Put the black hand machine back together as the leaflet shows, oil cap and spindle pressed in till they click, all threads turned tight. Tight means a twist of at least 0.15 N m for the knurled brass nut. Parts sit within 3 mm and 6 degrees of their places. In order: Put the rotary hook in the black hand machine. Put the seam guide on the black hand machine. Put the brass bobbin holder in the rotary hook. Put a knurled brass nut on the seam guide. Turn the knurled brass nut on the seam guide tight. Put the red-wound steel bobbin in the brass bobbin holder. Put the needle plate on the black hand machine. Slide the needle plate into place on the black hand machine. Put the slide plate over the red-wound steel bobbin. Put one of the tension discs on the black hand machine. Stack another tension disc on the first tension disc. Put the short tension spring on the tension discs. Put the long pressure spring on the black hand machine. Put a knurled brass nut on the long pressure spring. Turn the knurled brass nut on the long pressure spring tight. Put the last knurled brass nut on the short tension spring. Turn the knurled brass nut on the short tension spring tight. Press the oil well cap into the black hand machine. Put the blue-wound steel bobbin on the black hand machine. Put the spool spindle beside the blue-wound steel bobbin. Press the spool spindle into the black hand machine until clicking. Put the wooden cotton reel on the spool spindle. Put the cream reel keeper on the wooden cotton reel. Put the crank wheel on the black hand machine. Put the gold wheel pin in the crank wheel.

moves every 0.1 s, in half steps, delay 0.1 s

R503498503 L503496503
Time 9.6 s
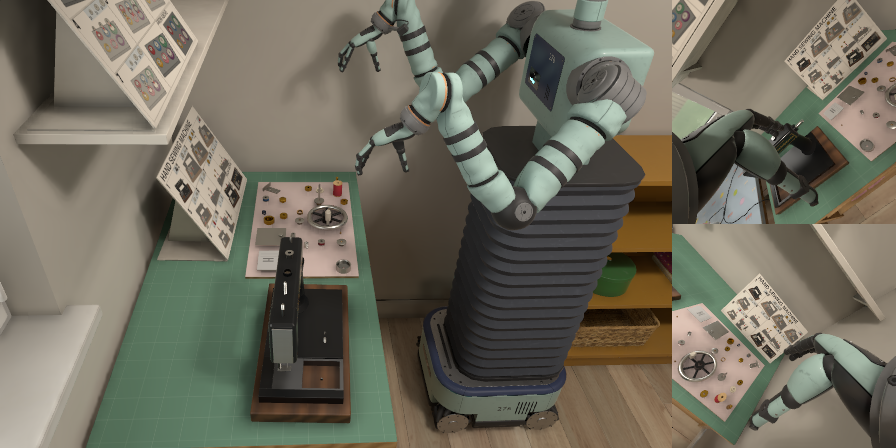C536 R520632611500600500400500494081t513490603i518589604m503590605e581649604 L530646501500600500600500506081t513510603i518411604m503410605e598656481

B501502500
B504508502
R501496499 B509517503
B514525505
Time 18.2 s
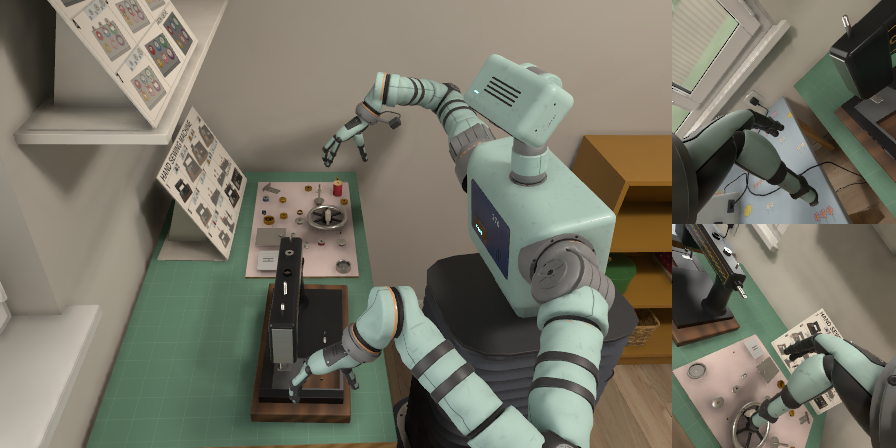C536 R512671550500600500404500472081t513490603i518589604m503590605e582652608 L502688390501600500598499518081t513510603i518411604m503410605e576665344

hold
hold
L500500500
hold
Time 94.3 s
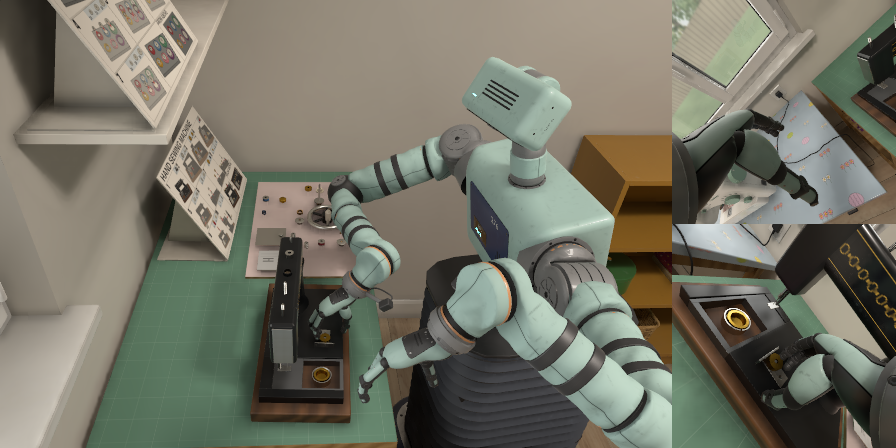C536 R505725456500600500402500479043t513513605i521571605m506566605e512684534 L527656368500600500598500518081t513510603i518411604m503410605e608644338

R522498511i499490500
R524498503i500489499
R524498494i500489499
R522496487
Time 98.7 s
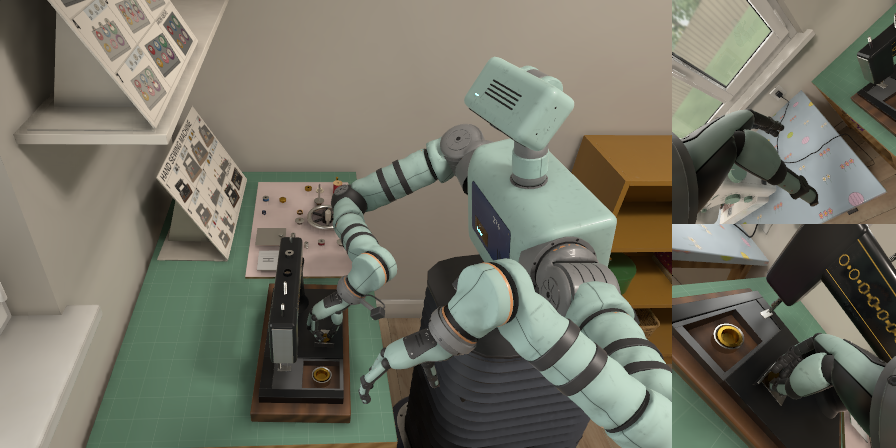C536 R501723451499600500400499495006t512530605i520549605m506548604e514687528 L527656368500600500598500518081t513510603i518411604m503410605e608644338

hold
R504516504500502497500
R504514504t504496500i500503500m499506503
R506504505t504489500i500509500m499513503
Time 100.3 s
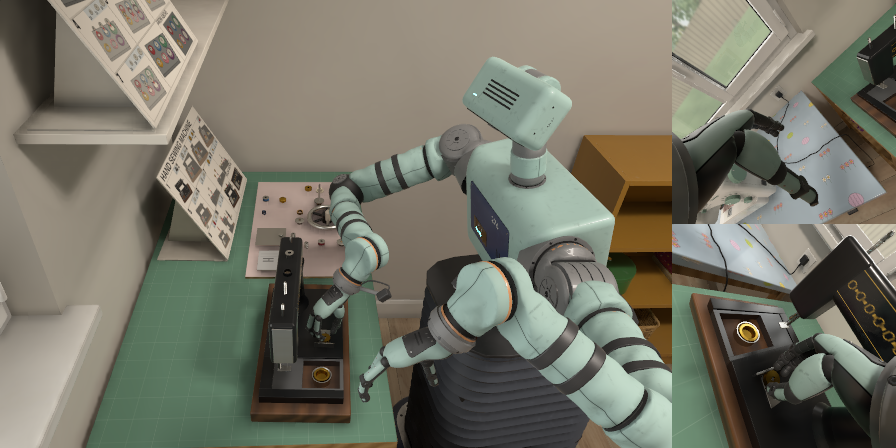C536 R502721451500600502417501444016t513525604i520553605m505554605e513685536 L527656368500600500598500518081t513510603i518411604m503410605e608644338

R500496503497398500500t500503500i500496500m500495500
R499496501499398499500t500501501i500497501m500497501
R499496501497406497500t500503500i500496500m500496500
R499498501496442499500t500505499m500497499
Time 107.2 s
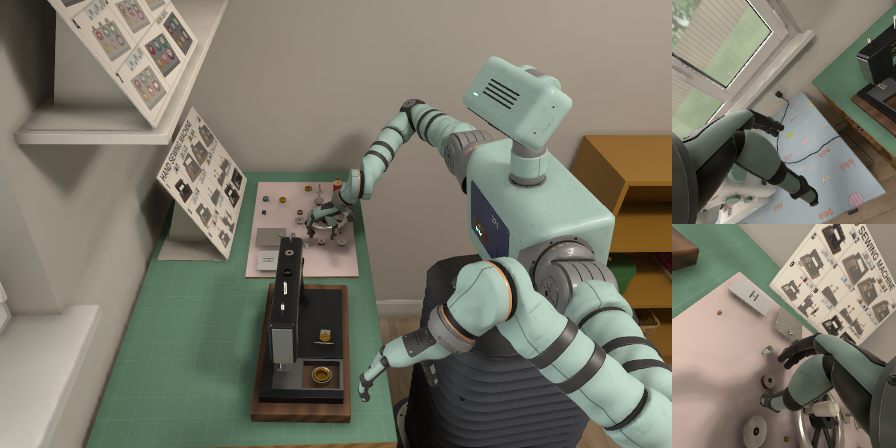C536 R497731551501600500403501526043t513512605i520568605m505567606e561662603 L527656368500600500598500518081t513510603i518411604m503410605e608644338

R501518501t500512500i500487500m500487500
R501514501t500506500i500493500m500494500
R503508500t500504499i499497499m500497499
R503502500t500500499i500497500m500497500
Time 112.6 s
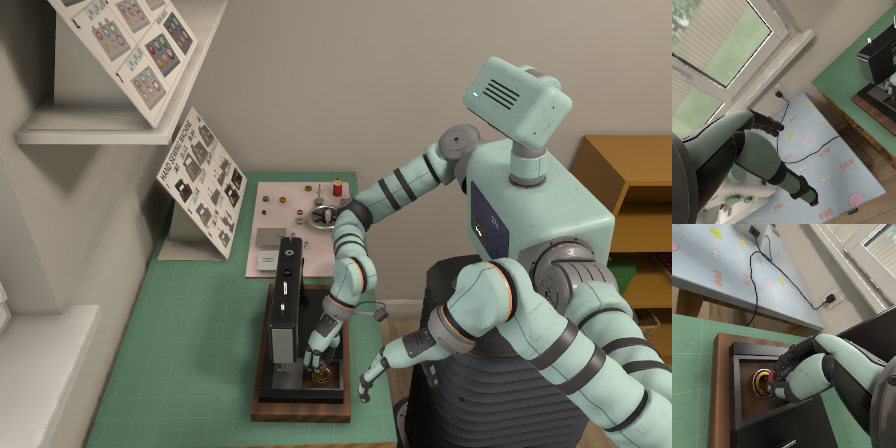C536 R500723430500600500430500429014t513526604i520552605m505553605e518692520 L527656368500600500598500518081t513510603i518411604m503410605e608644338

R503518503
R503514503
R501508501
hold
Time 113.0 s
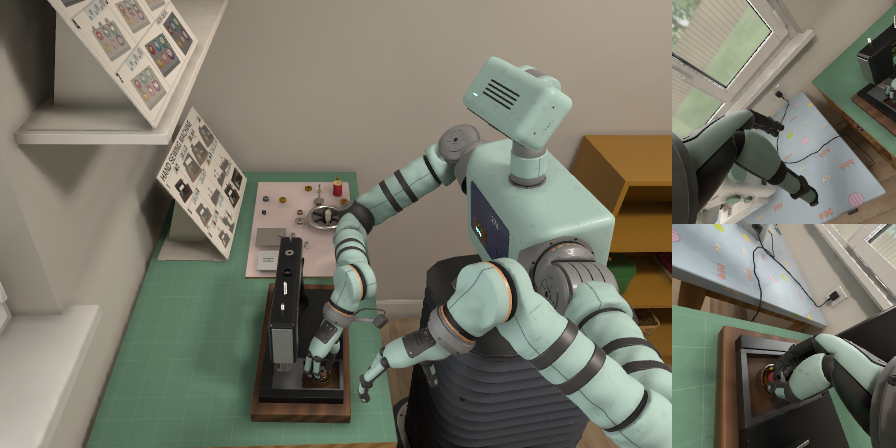C536 R500727430500600500430500429014t513526604i520552605m505553605e519694521 L527656368500600500598500518081t513510603i518411604m503410605e608644338

hold
hold
Rt500503499i500499500m500499499
Rt500501500i500501500m500500501
Rt500499500m500501500
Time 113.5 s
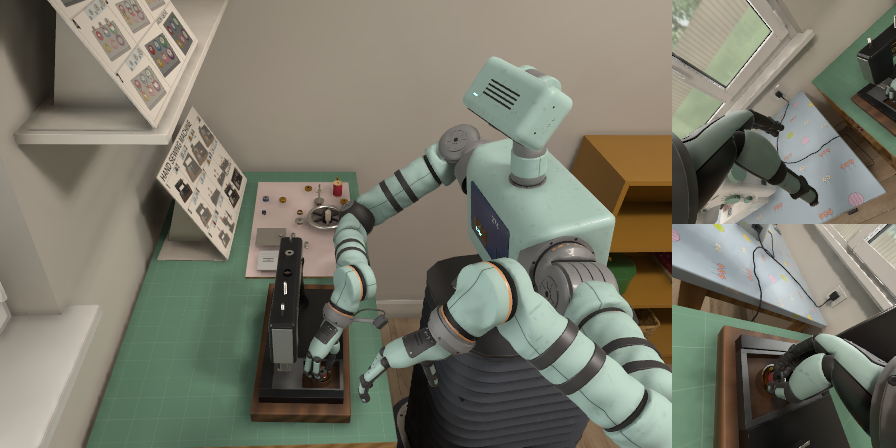C536 R500727430500600500430500429014t513525604i520551605m505553605e519694521 L527656368500600500598500518081t513510603i518411604m503410605e608644338

Rt500498500i500502500m500502500
Rt500498500i500503500m500503500
Rt500497500i500504500m500504500
R500488503t500490500i500512500m500510500
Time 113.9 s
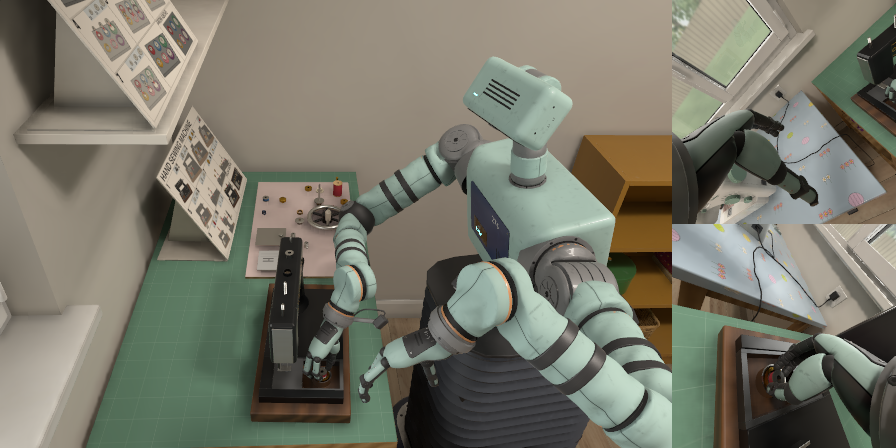C536 R500727430500600500430500429018t513524604i520553605m505555605e519694521 L527656368500600500598500518081t513510603i518411604m503410605e608644338

R502478504t500488500i500513500m500512500
R501478501t500493500i500508500m500507500
R501484501t500498500i500502500m500502500
R501490501m500499500
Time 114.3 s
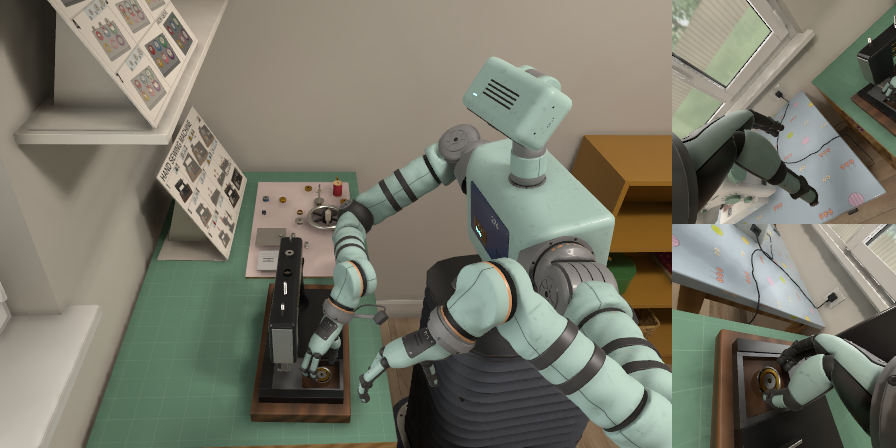C536 R500724430500600500430500429039t513514604i520565605m505565605e519693521 L527656368500600500598500518081t513510603i518411604m503410605e608644338

Rt500501500
hold
hold
R509482516500504500500t500494500i500506500m500506500e495492509
R518470534500508500500t500488500i500512500m500512500e491494522
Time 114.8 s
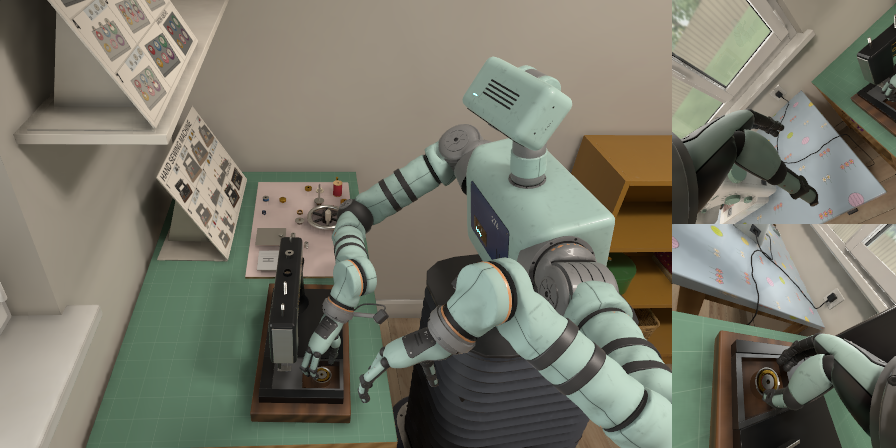C536 R500723430500600500429500429037t513515604i520564605m505564605e518693520 L527656368500600500598500518081t513510603i518411604m503410605e608644338

R528470559500512500500t500483500i500515500m500516500
R535478581500516500500t500482499i500518500m500518500
R534484597501518499500t500485499i500512500m500515500
R530490604501520499500t500490499
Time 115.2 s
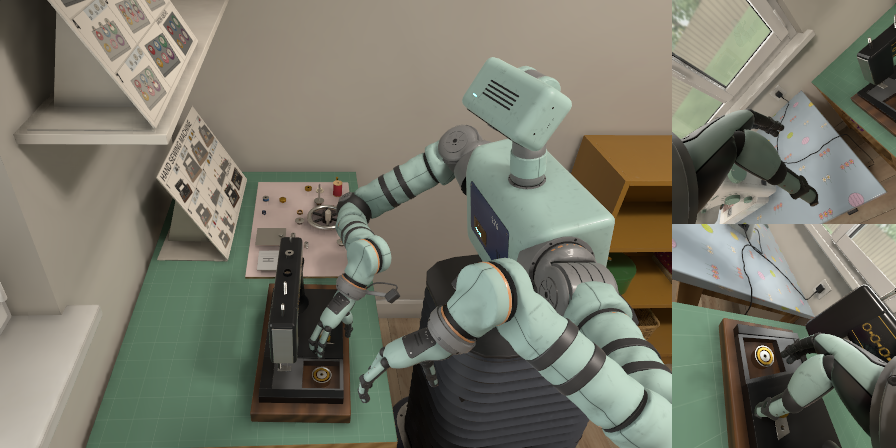C536 R506718444500600499423499437074t512497604i520584606m505583605e518694530 L527656368500600500598500518081t513510603i518411604m503410605e608644338

R524494609503520500500i500503499
R514498611503520500500
R504500610501522499500
R495502611501522499500
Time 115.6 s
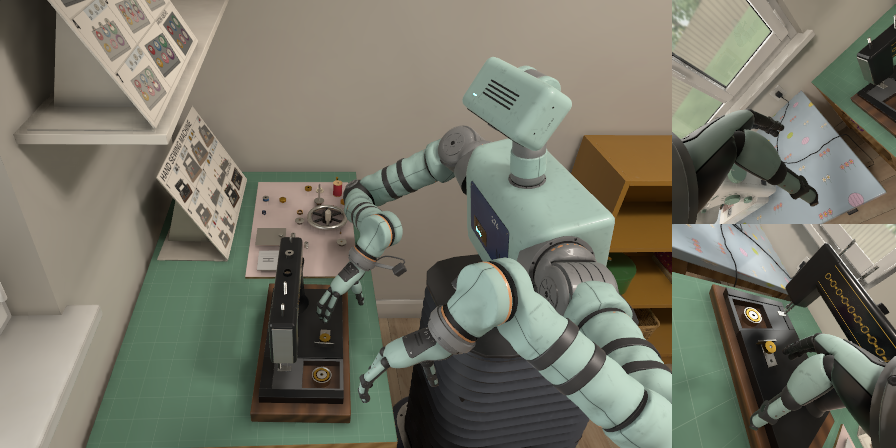C536 R510717468500600499414499449081t513490603i520588604m505589605e522696548 L527656368500600500598500518081t513510603i518411604m503410605e608645338

R485506610503520500500
R475508609503520500500
R464508604501520499500
R455508599500518500500
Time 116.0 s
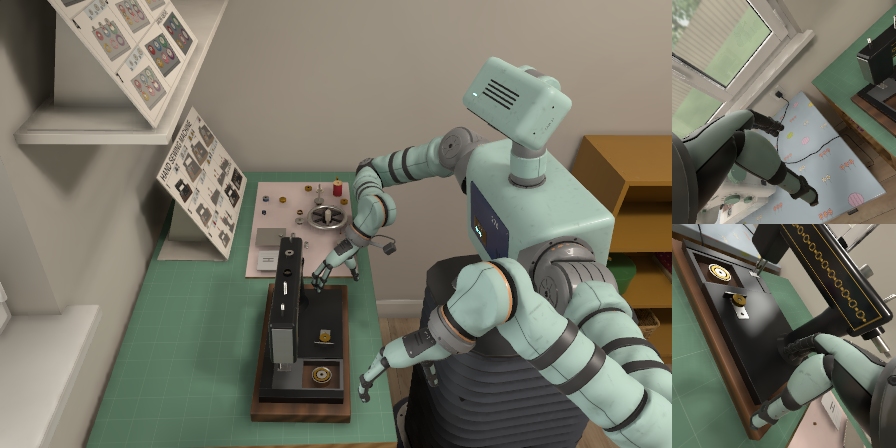C536 R506719491500600499407500463081t513490603i520589604m505589605e531692570 L527656368500600500598500518081t513510603i518411604m503410605e608645338

R446510594501516501500
R437510586501516501500
R430512579501518501500
R422512573501518501500
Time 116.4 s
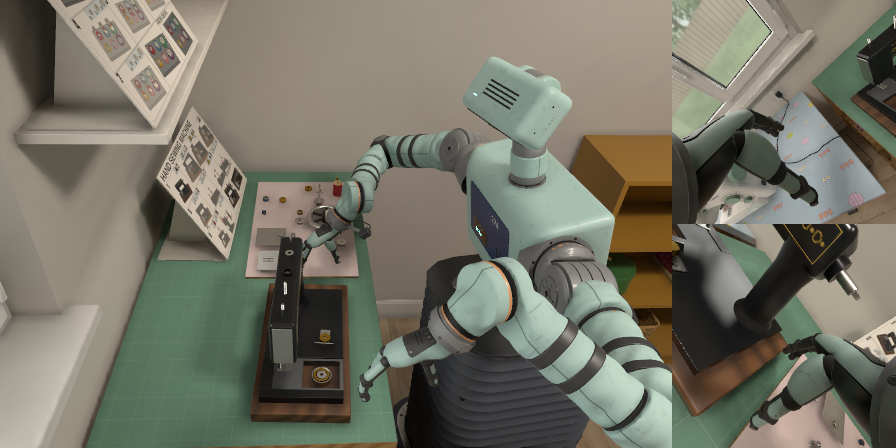C536 R494721511500600500403500475081t513490603i520589604m505589605e541683586 L527656368500600500598500518081t513510603i518411604m503410605e608645338

R419512564500516500500
R417512555500516500500
R422512543501514501500
R431512532500512503500
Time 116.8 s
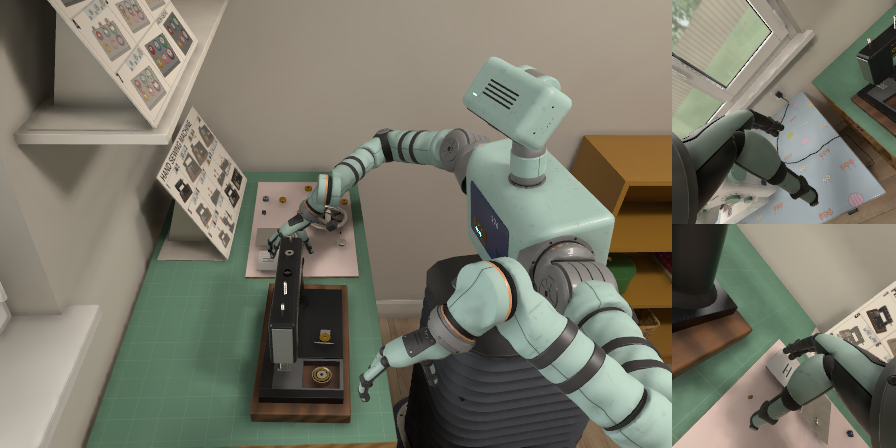C536 R475725524501600500401501487081t513490603i520589604m505589605e542679589 L527656368500600500598500518081t513510603i518411604m503410605e608645338

R443512522500510503500
R457512513501510501500
R472510507
R485508502499504501500
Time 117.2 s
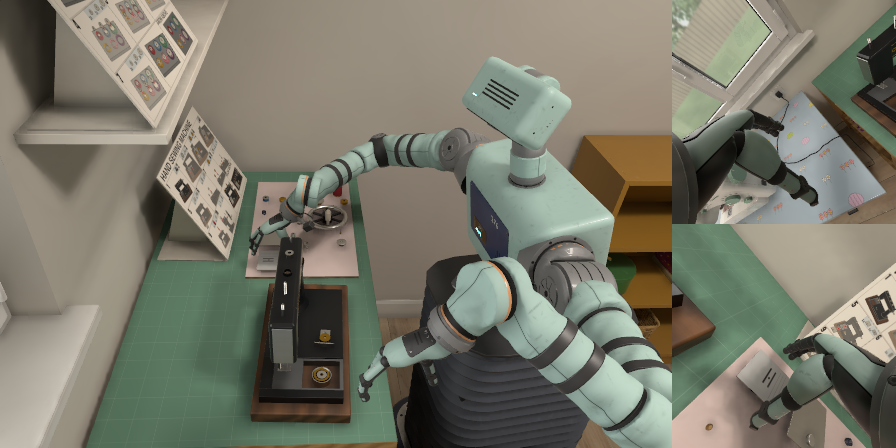C536 R464728529501600500400501494081t513490603i520589604m505589605e538681586 L527656368500600500598500518081t513510603i518411604m503410605e608645338

R496504502
R501500501
hold
hold
hold
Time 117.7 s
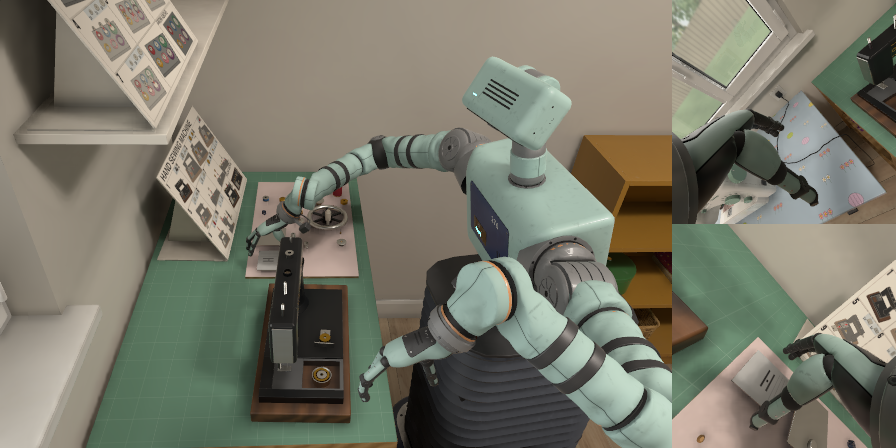C536 R462729529500600500400500496081t513490603i520589604m505589605e538682585 L527656368500600500598500518081t513510603i518411604m503410605e608645338

hold
R501498499
hold
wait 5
R501508501t500508501i500493501m500496500
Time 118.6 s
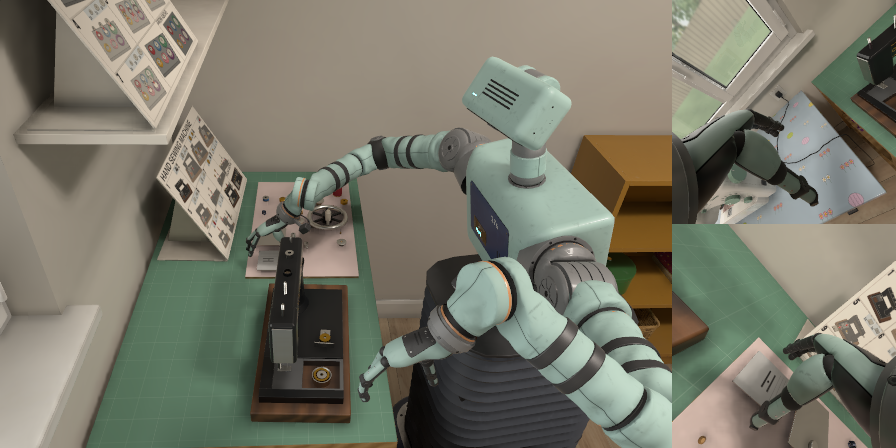C536 R462729529500600500400500496081t513490603i520589604m505589605e537682584 L527656368500600500598500518081t513510603i518411604m503410605e608645338

R501520501t500509501i500492501m500495500
R501522501t500508501i500493501m500495500
R501520501t500506500i500495500m500495500
R501514501t500506500i500495500m500495500
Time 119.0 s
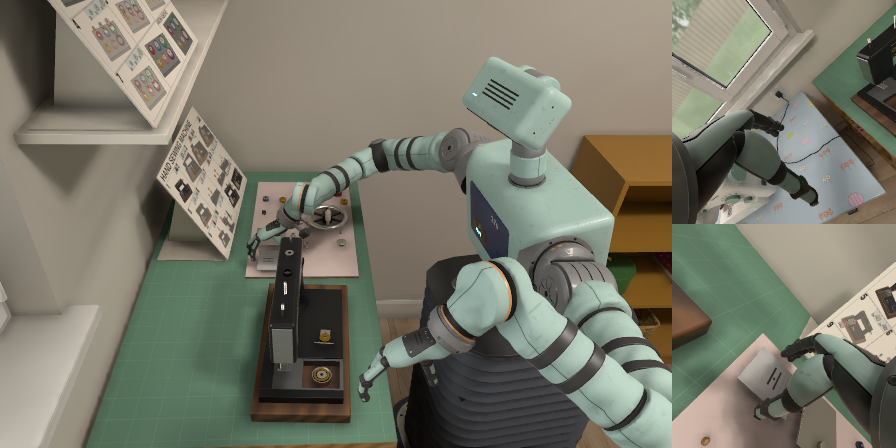C536 R462734529500600500400500496072t513498604i520581605m505584605e538684584 L527656368500600500598500518081t513510603i518411604m503410605e608645338

R501508501t500505500m500495500
Rt500506500i500496500m500495500
Rt500506500i500495500m500495500
Rt500505500m500495500
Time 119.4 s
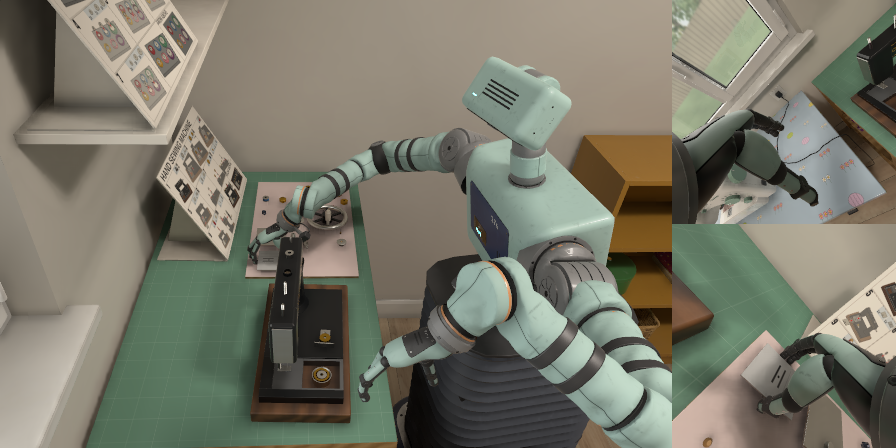C536 R462736529500600500400500496060t513505604i520576605m505578605e538685583 L527656368500600500598500518081t513510603i518411604m503410605e608645338

Rt500500501i500501500m500495500
Ri500501500m500495500
Rt500505500i500498500m500499500
R503496500t501514499i500493500m500496500
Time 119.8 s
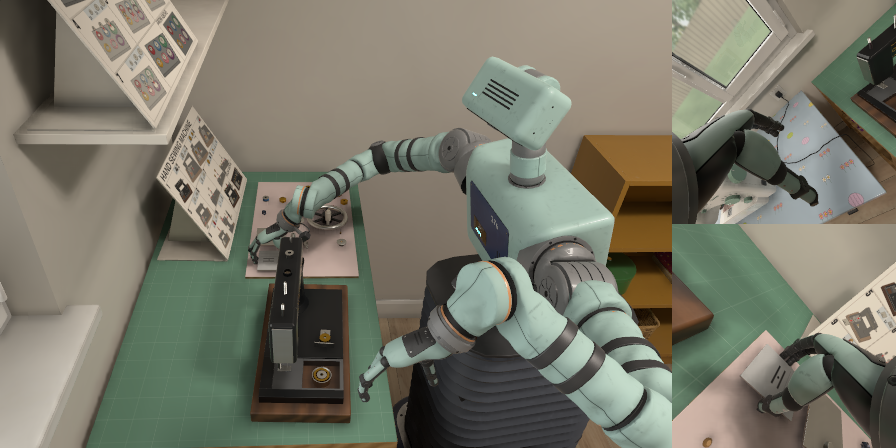C536 R462736529500600500400500496059t513504605i520576605m505574605e538685583 L527656368500600500598500518081t513510603i518411604m503410605e608645338

R506484500t501522497i499490500m500493499
R511472499i499490500m500491499e496482507
R532464497i499489500m500490499
R556460491
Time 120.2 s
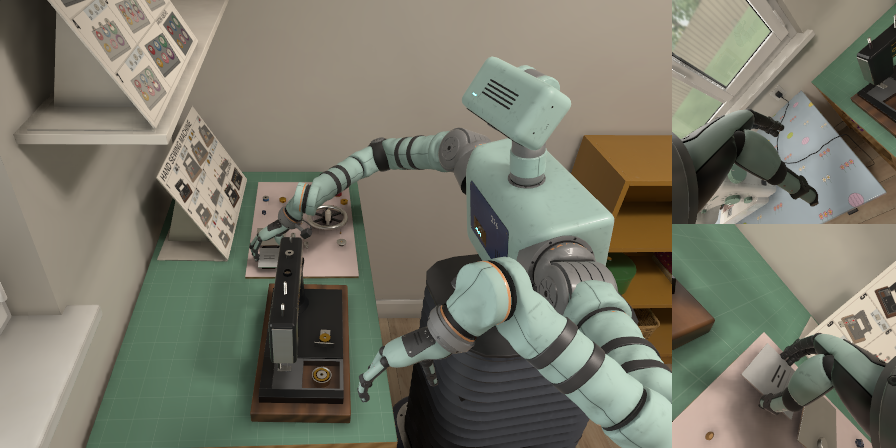C536 R464732529500600500400500496055t513508605i520575605m505575605e538684584 L527656368500600500598500518081t513510603i518411604m503410605e608644338

R577460480500498500500t501519498
R589464469500496500500
R591466458501494499500
R587466447501494499500
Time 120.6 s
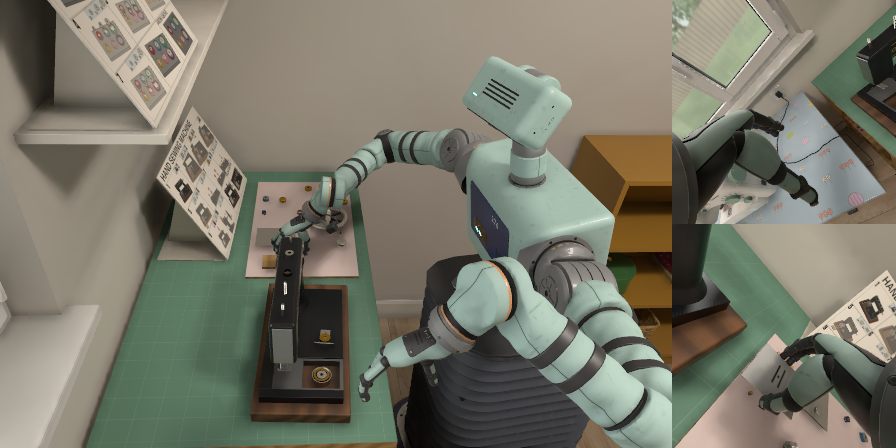C536 R481725523499600500400499494055t513507605i520574605m506575605e543680589 L527656368500600500598500518081t513510603i518411604m503410605e608644338

R580468437500494497500
R573468426499494499500
R563468417499494499500
R554472412
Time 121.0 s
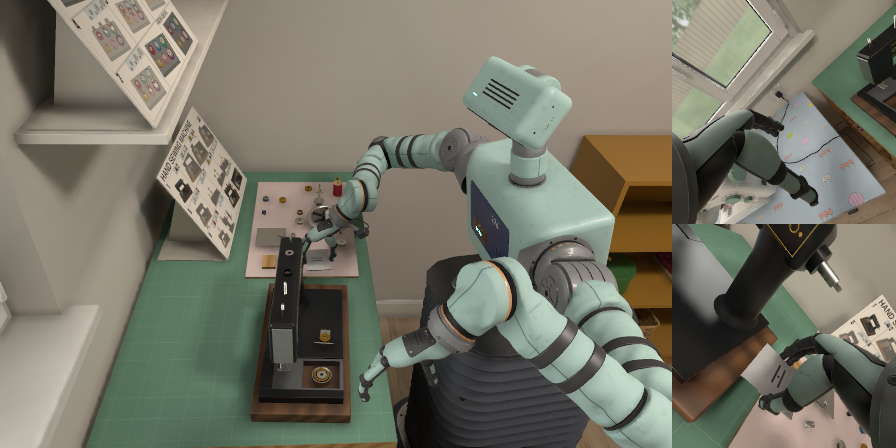C536 R497718509499600500401499490055t513507605i520574605m506575605e539683585 L527656368500600500598500518081t513510603i518411604m503410605e608644338

R544474405501498499500
R535478400
R528482396500500500500
R522486397499502499500
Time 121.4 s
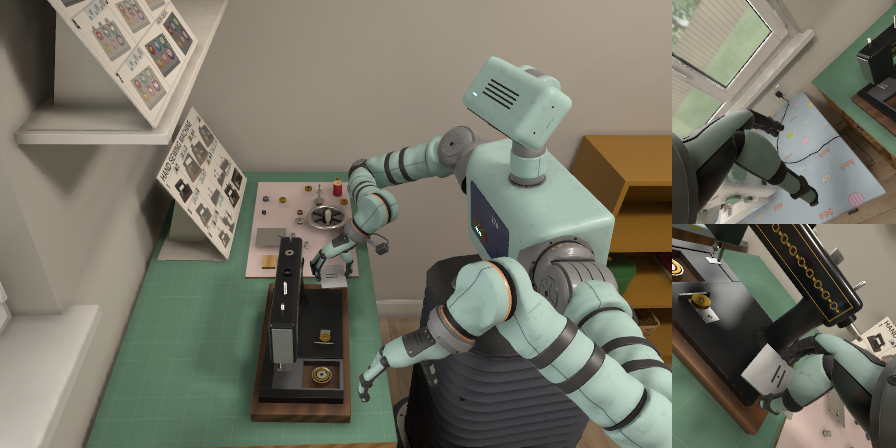C536 R506714487500600500401500488055t513507605i520574605m506575605e526690565 L527656368500600500598500518081t513510603i518411604m503410605e608644338

R515490396499504499500e442466387
R509494396500506500500e441438389
R502500398500508500500e464456390
R500506398497508500500
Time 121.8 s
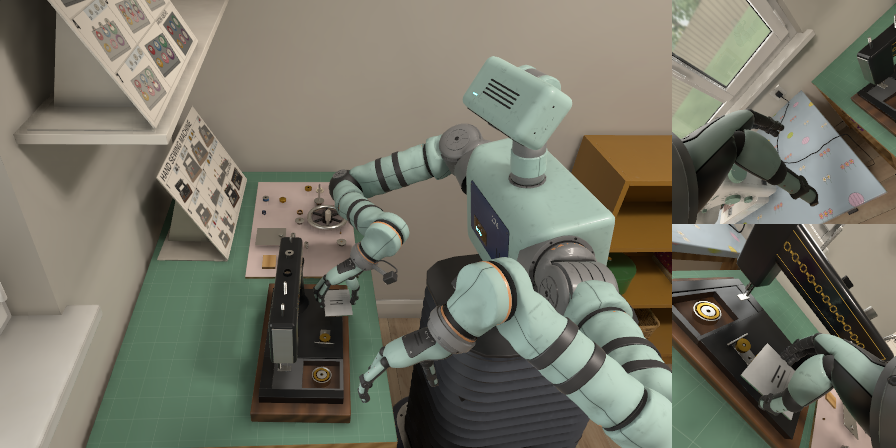C536 R508713464500600501400500492055t513507605i520574605m506575605e513683540 L527656368500600500598500518081t513510603i518411604m503410605e608644338

R497512401497508500500
R493516408497508500500
R491518420
R493520432497504500500
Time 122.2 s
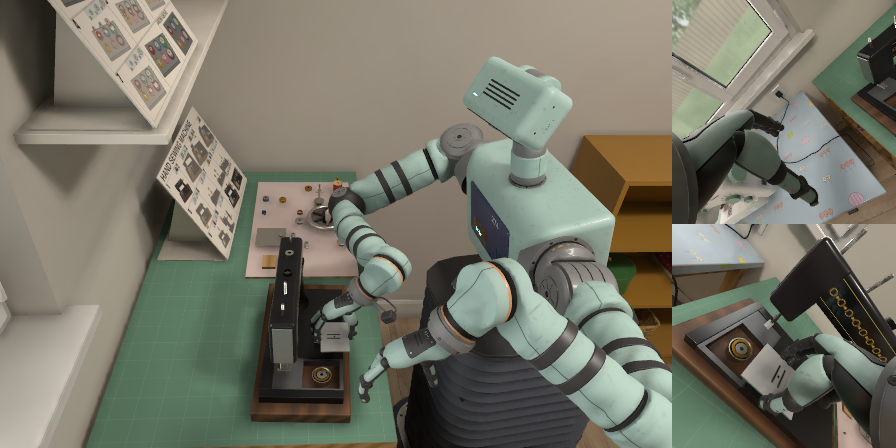C536 R506717442500600502400500498055t513507605i520574605m506575605e513682517 L527656368500600500598500518081t513510603i518411604m503410605e608644338

R493520448
R493520462
R494516476
R496510489
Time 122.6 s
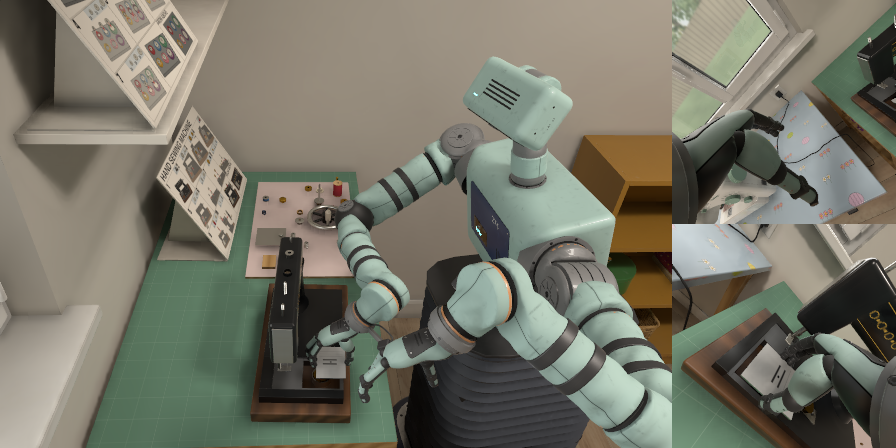C536 R505722431500600501400500500055t513507605i520574605m506575605e517683506 L527656368500600500598500518081t513510603i518411604m503410605e608644338

R500504497497500500500
hold
R500496503
R500496503
hold
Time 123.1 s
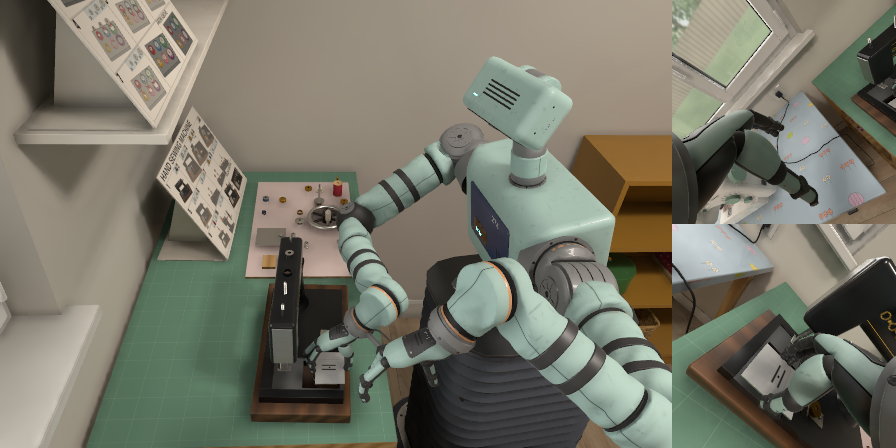C536 R504723430500600500400500500055t513507605i520574605m506575605e517684504 L527656368500600500598500518081t513510603i518411604m503410605e608644338

hold
R502496504
hold
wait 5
R497500503503500497500
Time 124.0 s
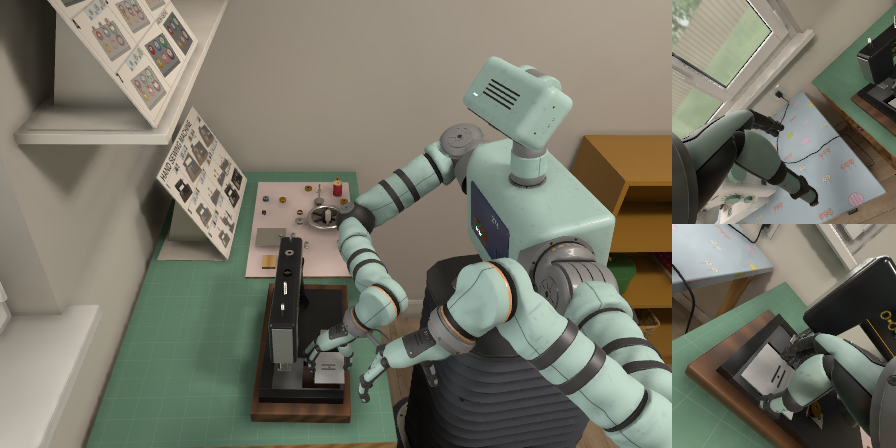C536 R504723430500600500400500500055t513507605i520574605m506575605e517684505 L527656368500600500598500518081t513510603i518411604m503410605e608644338

R493502502508500494500
R492504501510502495500
R494504500508502494500
R496504502507500495500
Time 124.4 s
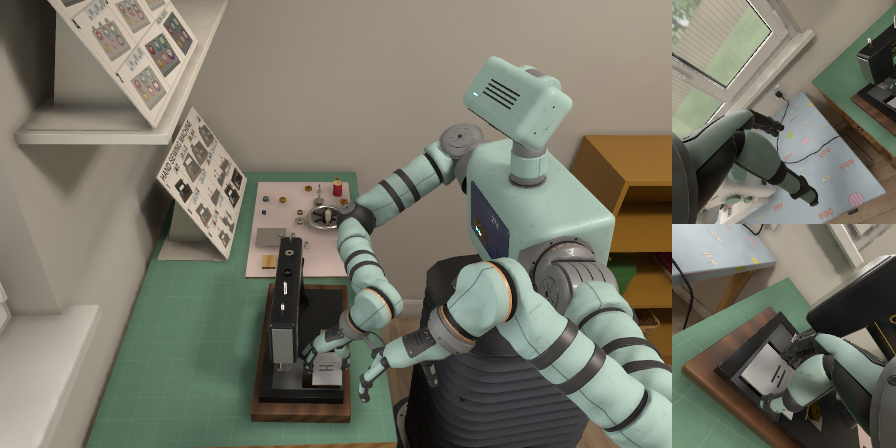C536 R503725430504600505400504500055t513507605i520574605m506575605e518683503 L527656368500600500598500518081t513510603i518411604m503410605e608644338

R499504501
R500504500
R501504499497500500500
R501502499493500499500
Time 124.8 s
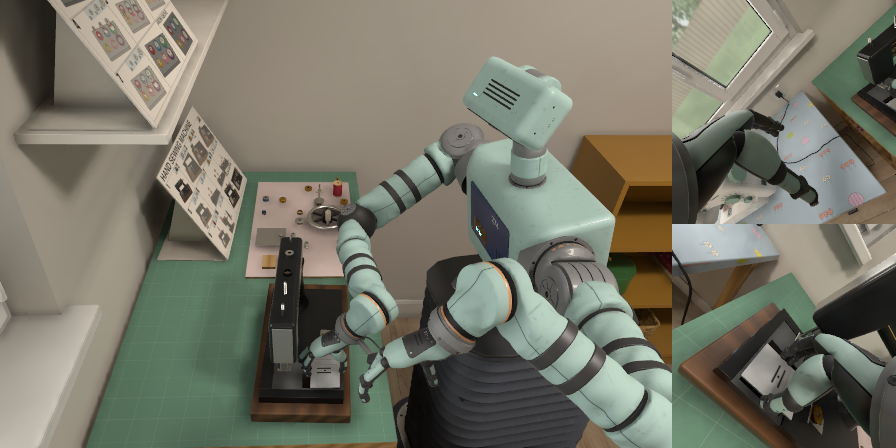C536 R502726430506599508400506500055t513507605i520574605m506575605e518683502 L527656368500600500598500518081t513510603i518411604m503410605e608644338

R500500503490500499500
R502498504490500499500
R502498504492500501500
R502498504494500500500
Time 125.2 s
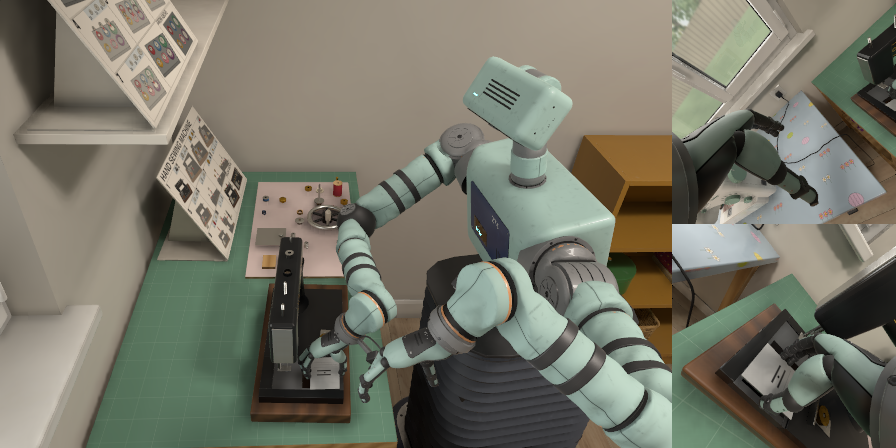C536 R502727430506600502400506500055t512507605i520574605m506575605e518684504 L527656368500600500598500518081t513510603i518411604m503410605e608644338

hold
hold
R503500503t501510499i500495500m500495499
Rt499500500i500499500m500499500
Rt500499500i500501500m500501500
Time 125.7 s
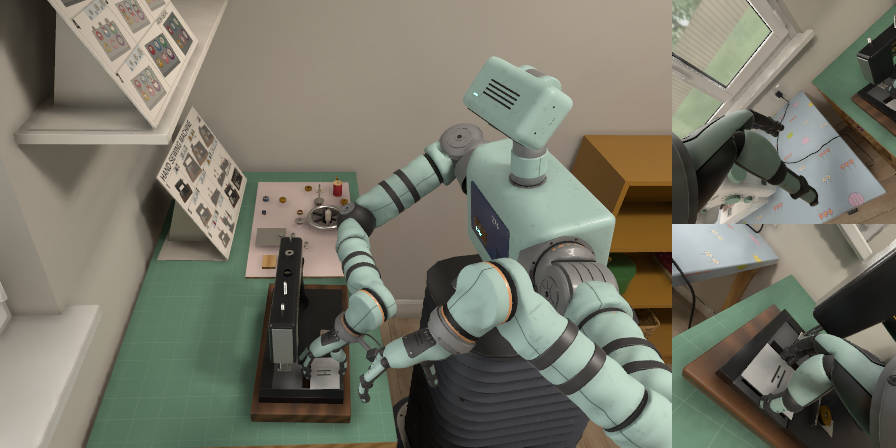C536 R502727430506600500400506500055t513507604i520574605m506575605e518685505 L527656368500600500598500518081t513510603i518411604m503410605e608644338

R501496501499500501500t500498500i500502500m500502500
R504484501499500507500t500499500i500502500m500502500
R510476504501500511500t500498500i500503500m500503500
R533478502501500508500t500494500i500504500m500504500
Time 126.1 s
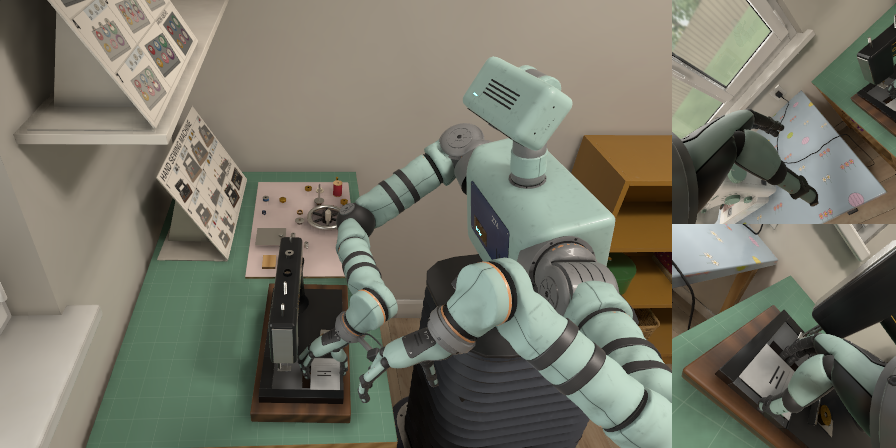C536 R502727430504600499400504500059t512505604i520577605m506577605e518685505 L527656368500600500598500518081t513510603i518411604m503410605e608644338

R554486502i500502500m500502500
R564494503i500501500
R561496503501500501500
R554496502
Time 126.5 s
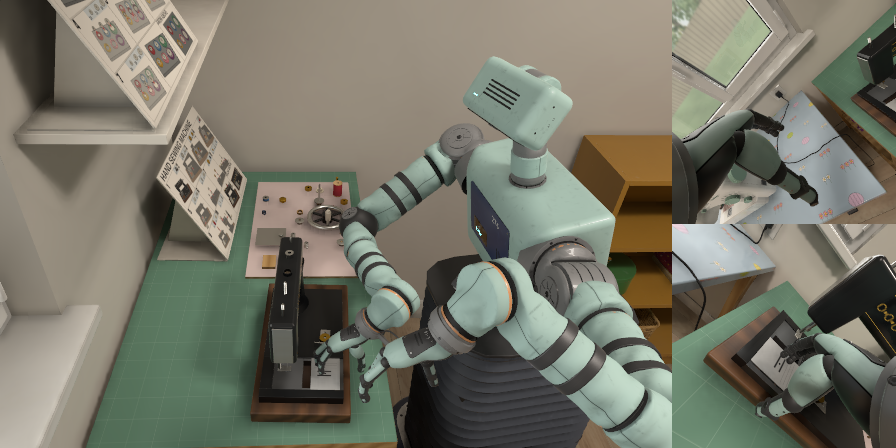C536 R512724430500600499400500500067t512500604i520579605m506580605e520687503 L527656368500600500598500518081t513510603i518411604m503410605e608644338

R546498503e502494486
R534506504e494484489
R519514503e497490495
R496510502e497496500
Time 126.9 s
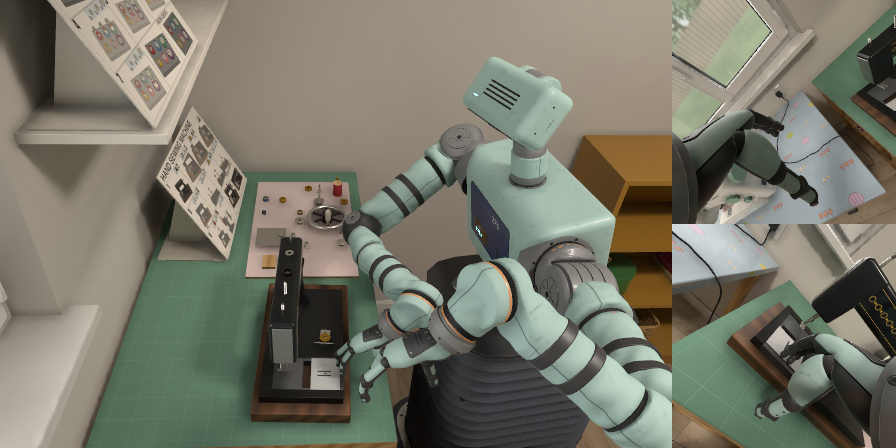C536 R521725430500600500400500500068t512499604i520580605m506580605e521687501 L527656368500600500598500518081t513510603i518411604m503410605e608644338

R477502501
R469498502
R466496502
R466496502
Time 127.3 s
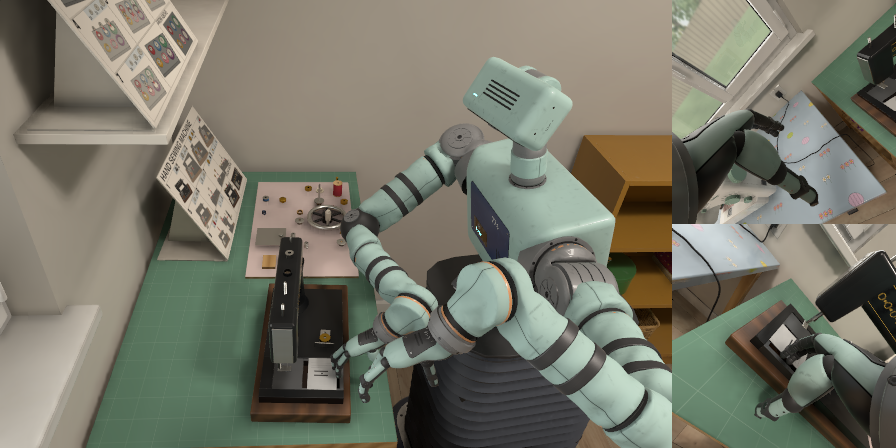C536 R518727430500600500400500500068t512499604i520579605m506579605e520686502 L527656368500600500598500518081t513510603i518411604m503410605e608644338

R468496503
R468496503
R468496503
R469496502
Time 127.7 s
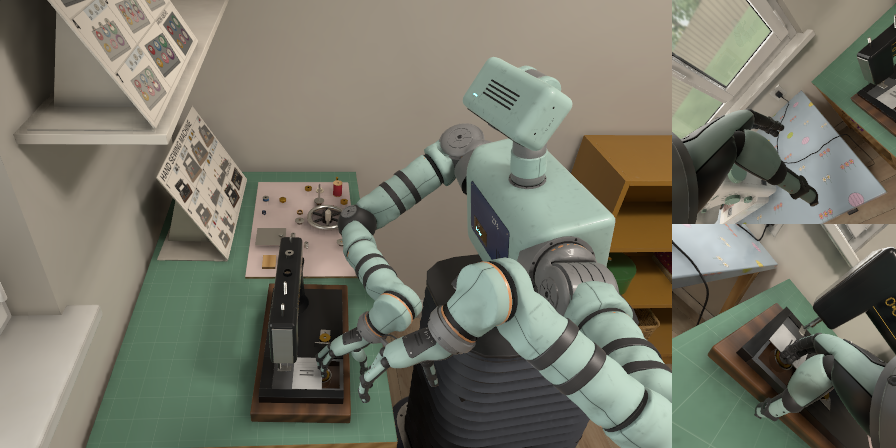C536 R510727430500600501400500500068t512499604i520579605m506579605e518685504 L527656368500600500598500518081t513510603i518411604m503410605e608644338

R469498502i500501500
R472498502
R477496501
R485496502
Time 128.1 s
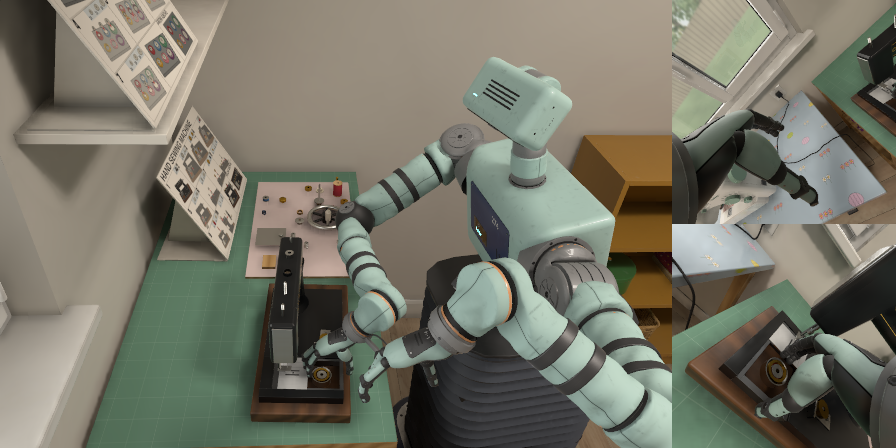C536 R503727430500600501400500500068t512499604i520579605m506579605e517683505 L527656368500600500598500518081t513510603i518411604m503410605e608644338

R490496502
R496496502
hold
Rm500501500
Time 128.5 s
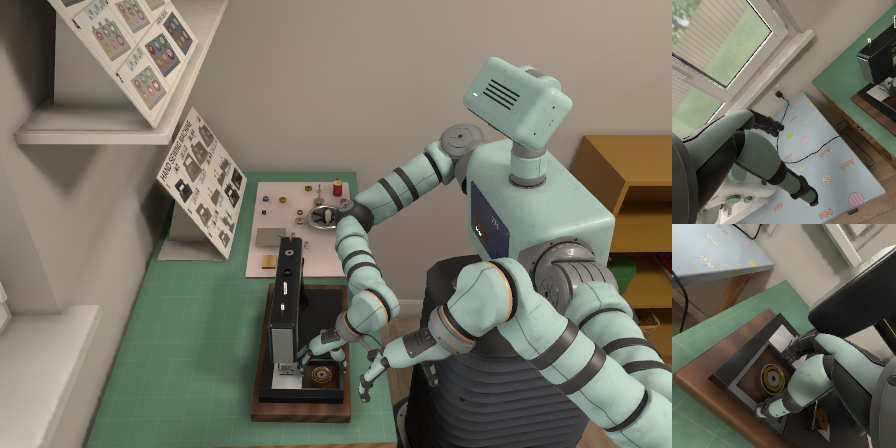C536 R500726430500600500400500500067t512499604i520578606m506579605e517683505 L527656368500600500598500518081t513510603i518411604m503410605e608644338

Ri500503499
R503496503t500503500i500500499m500497500
R509484502t500509500i500494500m500492500
R516472506t500512500i500487500m500488500
R521466521499500501500t500512500i500487500m500488500
R525466538499500504500t500511500i500488500m500488500
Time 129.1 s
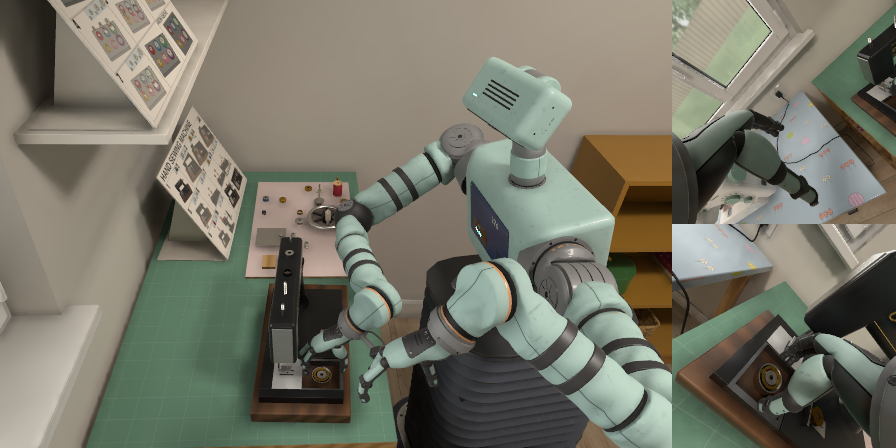C536 R502724430500600500400500500054t512506605i520573605m506572605e516682505 L527656368500600500598500518081t513510603i518411604m503410605e608644338

R525470565500500506500t500501500i500499500m500499500e482494548
R522476589500500506500t501507499i500497500m500497499
R513484603502500507500t500502500i500497500m500497500
R508490609502500507500t500504500
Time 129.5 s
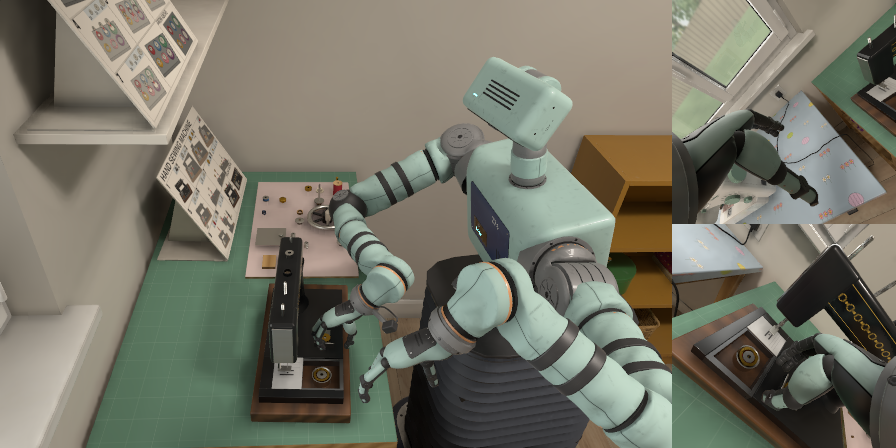C536 R506718443496600499400496500038t513514604i520564605m506564605e513682516 L527656368500600500598500518081t513510603i518411604m503410605e608644338

R502494609502500507500t500502500i500498500m500499500
R498498608502500507500t501510498i500495499m500496499
R492500608502500507500t500501500i500499500m500499500
R487504608502502507500t500506499i500496499m500496499
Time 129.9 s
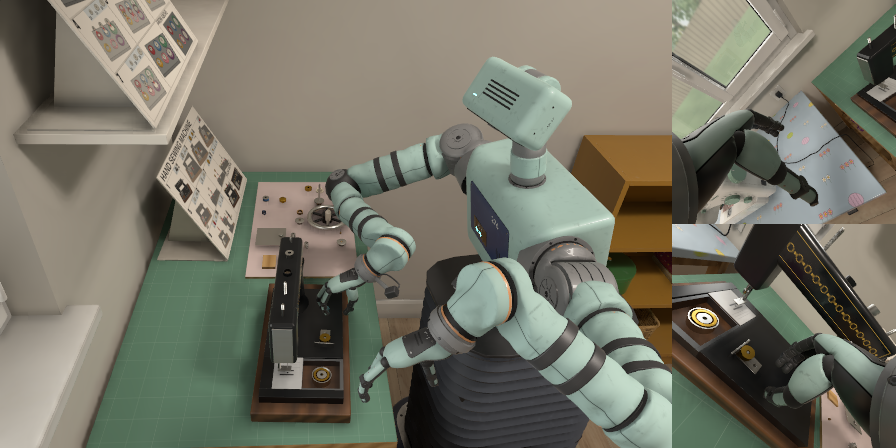C536 R507717466490599499401490499028t513519604i520560605m506560605e511680538 L527656368500600500598500518081t513510603i518411604m503410605e608644338

R481506609502502507500t499496501i500502501m500501501
R477508608502500507500
R474508605502500507500
R471508602501500508500i500501500m500501500
